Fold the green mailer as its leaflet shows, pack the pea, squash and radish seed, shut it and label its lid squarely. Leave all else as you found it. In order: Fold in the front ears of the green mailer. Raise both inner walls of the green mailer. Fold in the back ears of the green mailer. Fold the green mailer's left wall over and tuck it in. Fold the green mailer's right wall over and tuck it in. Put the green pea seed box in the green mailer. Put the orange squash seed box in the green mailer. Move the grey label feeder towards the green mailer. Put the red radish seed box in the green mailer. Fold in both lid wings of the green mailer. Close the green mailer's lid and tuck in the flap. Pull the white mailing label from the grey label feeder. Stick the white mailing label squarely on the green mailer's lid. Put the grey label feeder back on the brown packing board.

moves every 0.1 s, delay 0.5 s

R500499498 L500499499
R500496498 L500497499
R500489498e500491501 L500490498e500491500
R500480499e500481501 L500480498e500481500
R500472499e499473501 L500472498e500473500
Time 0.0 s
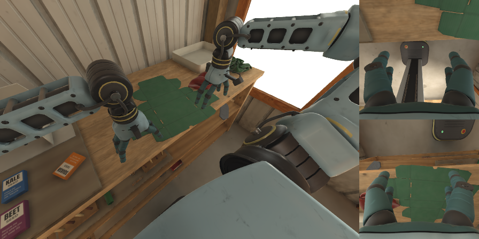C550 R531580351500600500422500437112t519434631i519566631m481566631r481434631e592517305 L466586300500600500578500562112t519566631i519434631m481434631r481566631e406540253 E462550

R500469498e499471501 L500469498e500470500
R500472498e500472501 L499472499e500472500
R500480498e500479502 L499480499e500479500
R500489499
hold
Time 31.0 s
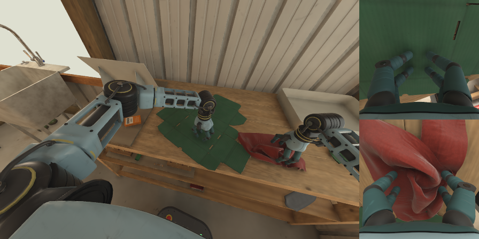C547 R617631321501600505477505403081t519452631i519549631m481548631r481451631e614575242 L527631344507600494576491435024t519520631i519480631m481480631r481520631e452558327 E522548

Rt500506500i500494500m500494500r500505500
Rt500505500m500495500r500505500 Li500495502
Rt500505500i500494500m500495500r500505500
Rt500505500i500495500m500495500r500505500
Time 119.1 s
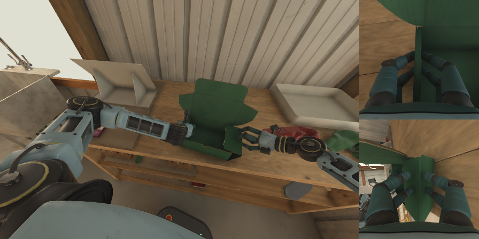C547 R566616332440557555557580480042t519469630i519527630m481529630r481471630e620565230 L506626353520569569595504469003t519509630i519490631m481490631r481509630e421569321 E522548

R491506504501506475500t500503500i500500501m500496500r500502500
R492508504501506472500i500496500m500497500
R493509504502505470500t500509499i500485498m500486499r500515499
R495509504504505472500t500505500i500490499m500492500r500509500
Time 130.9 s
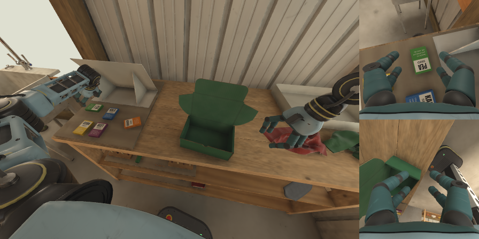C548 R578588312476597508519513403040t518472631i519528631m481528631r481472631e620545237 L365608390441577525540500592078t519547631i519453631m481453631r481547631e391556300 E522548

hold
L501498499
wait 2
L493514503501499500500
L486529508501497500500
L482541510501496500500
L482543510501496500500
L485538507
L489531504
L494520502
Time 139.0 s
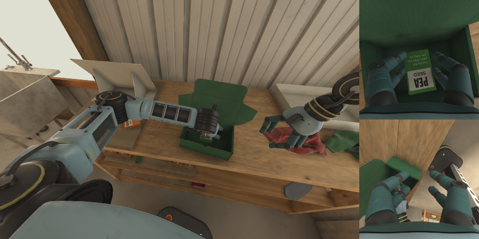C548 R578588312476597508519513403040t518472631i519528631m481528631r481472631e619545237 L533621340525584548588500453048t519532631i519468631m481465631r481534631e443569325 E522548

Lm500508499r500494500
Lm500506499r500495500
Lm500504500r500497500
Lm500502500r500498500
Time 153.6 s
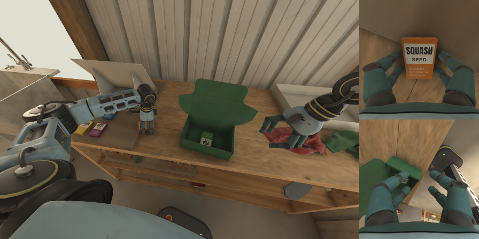C547 R578587312476597508519513403040t518472631i519528631m481528631r481472631e620545237 L451630359480598502479494598070t519544631i519458631m481458631r481542631e402567310 E522548

hold
hold
Lr500485498
Lt500492499
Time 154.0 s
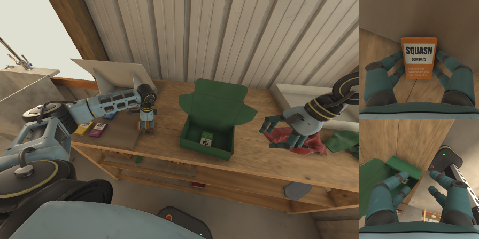C547 R578587312476597508519513403040t518472631i519528631m481528631r481472631e620545237 L451630359480598503479493597059t519540631i519465631m481465631r481535631e402567310 E522548

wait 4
L500499498
L503488498499500499500
L507474497499500497500
L513457497499500493500
L518447495499499489500
L520444495499499486500
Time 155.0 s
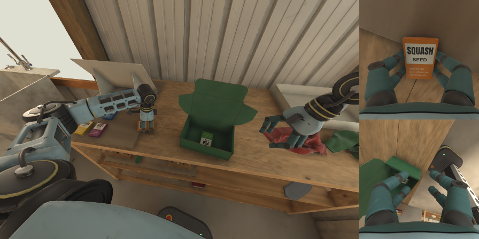C547 R578587312476597508519513403040t518472631i519528631m481528631r481472631e620545237 L451630359480598503479493598053t519536630i519467631m481466631r481535631e402567310 E522548

L520448495498499486500
L515459496498500489500
L510472497499500492500
L506484498
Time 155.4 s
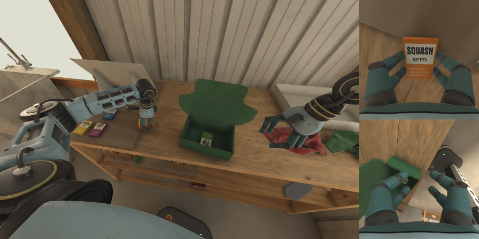C548 R578587312476597508519513403040t518472631i519528631m481528631r481472631e620545237 L454620358485599502478495598053t519536630i519467631m481466631r481535631e402565310 E522548

hold
hold
hold
hold
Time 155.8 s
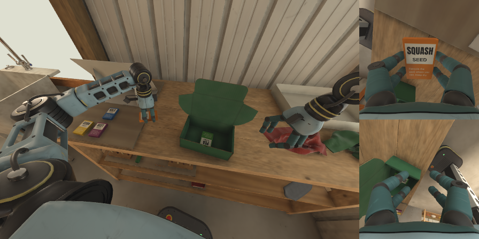C547 R578587312476597508519513403040t518472631i519528631m481528631r481472631e620545237 L460607357498600500477499597053t519536630i519467631m481466631r481535631e401562310 E522548

L521500492500505500500
L542500485500509500500e524505517
L561500478500513500500e536507524
L569500476500514500500e543507526
L571500474500515500500
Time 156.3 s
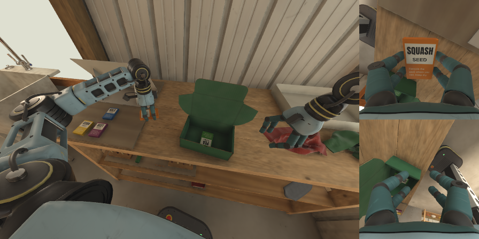C548 R578587312476597508519513403040t518472631i519528631m481528631r481472631e620545237 L461605357500600500477500597053t519536630i519467631m481466631r481535631e401561310 E522548

L571500474500515500500
L571500474500515499500
L572500474500515499500
L572500474500515499500
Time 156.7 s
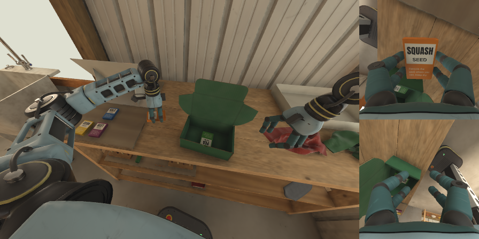C548 R578587312476597508519513403040t518472631i519528631m481528631r481472631e620545237 L478605352500600500490500599053t519536630i519467631m481466631r481535631e409563316 E522548

L572500475500515499500
L571501475500514499500
L569505476500514499500
L561519482501512499500
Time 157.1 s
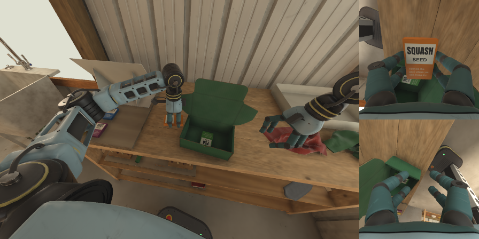C548 R578587312476597508519513403040t518472631i519528631m481528631r481472631e620545237 L500605345500600500506500600053t519536630i519467631m481466631r481535631e425565323 E522548

L550534488501510499500
L533547496
L517551502500504499500
L506547504
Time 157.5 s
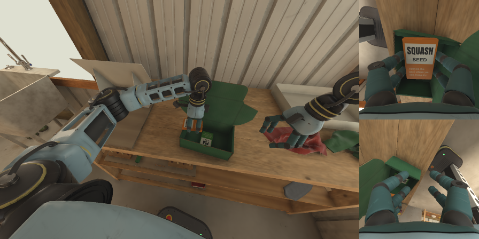C548 R578587312476597508519513403040t518472631i519528631m481528631r481472631e619545237 L521606338500600500521501598053t519536630i519467631m481466631r481535631e445566326 E522548

L500540503t500494500i500509499m500510499r500489499
L499527501t500498500i500503500m500503500r500496500
Lt500501500i500499500m500499500r500501500
Lt500503500i500497500m500497500r500503500
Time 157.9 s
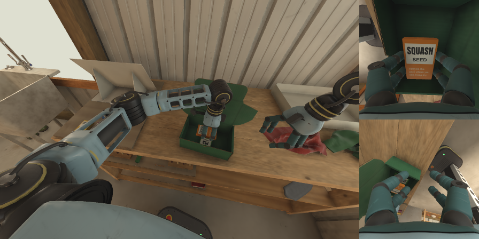C547 R578587312476597508519513403040t518472631i519528631m481528631r481472631e619545237 L532617336499600500527500596053t519536630i519467631m481466631r481535631e456569324 E522548

Lt500505500i500495500m500495500r500505500
Lt500509500i500489500m500490500r500509500
Lt500505501i500488500m500489500r500509500
Lt500502500i500488499m500490499r500508499
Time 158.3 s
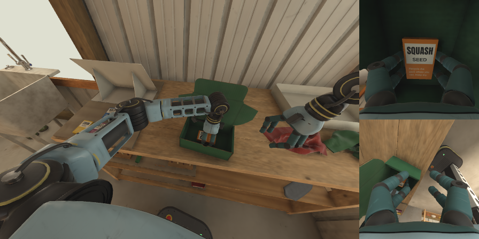C548 R578587312476597508519513403040t518472631i519528631m481528631r481472631e619545237 L533628337500600500528500596055t519537631i519466631m481465631r481536631e457573323 E522548

Li500494500m500496500r500503500
Lm500499500
Li500502500m500502500
Lt499500500i500503500m500503500
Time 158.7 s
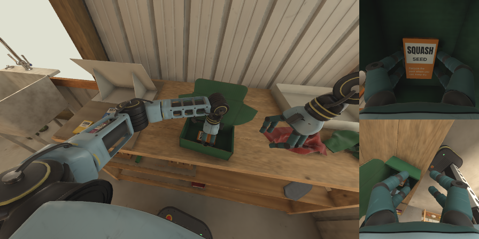C547 R578587312476597508519513403040t518472631i519528631m481528631r481472631e619545237 L533628337500600500528500596070t519544631i519458631m481457631r481543631e457573323 E522548

Li500503500r500499500
Lm500503500
Lt500500501
Lr500498500
hold
Lr500498500
